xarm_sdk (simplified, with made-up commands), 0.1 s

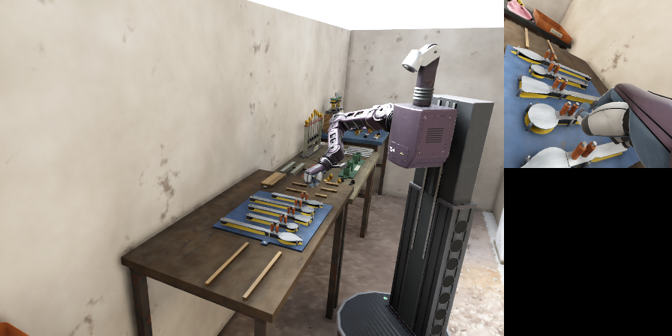R 394 -173 909, 27 20 -94, 93 18 31, 0, tips 29 56 85, 18 35 53, 4 33 55, -8 31 51, -18 30 47. Base. Camera 922 1104 1462, -20 -93 -32, -98 20 1
arm.set_servo_cartesian([393.8, -173.5, 908.5, 161.8, -7.7, 103.3])
arm.set_gripper_position(0)
arm.move_thumb(29.5, 55.5, 85.5)
arm.move_index(17.5, 35.5, 53.4)
arm.move_middle(4.3, 33.3, 55.2)
arm.move_ring(-8.2, 31.2, 51.1)
arm.move_little(-18.4, 30.4, 47.4)
base.move(0.0, 0.0, 0.0)

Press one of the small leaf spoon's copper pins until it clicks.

arm.set_servo_cartesian([394.1, -172.2, 888.0, 161.8, -7.7, 103.3])
arm.move_thumb(28.9, 54.8, 85.6)
arm.move_index(17.5, 35.5, 53.0)
arm.move_middle(4.3, 33.7, 53.6)
arm.move_ring(-8.2, 31.6, 49.6)
arm.move_little(-18.2, 30.9, 46.2)
